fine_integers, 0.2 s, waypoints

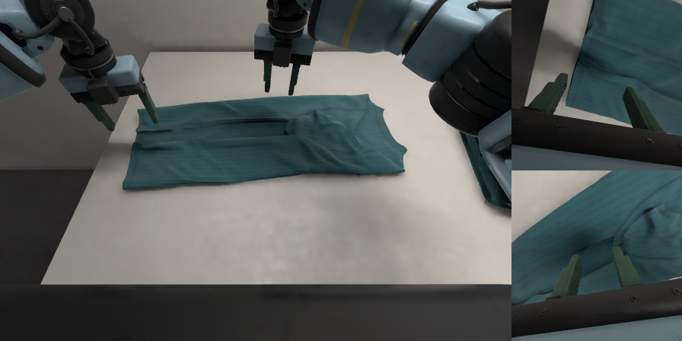R 641 -56 908, 0 1 -100, -20 -98 -1, 44. L 545 260 899, 0 0 -100, 24 -97 0, 80. Base. Head 0 57. Camera 205 0 1229, 54 0 -84, 0 -100 0
64150,-5564,90794,-31182,3107,-36,4419,54452,26007,89908,31158,3746,-64,7972,0,0,0,-5,9977

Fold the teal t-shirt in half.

64144,-5531,90797,-31183,3211,-30,4419,54426,25997,89828,31152,3835,0,7972,518,2743,-6,-2,9975
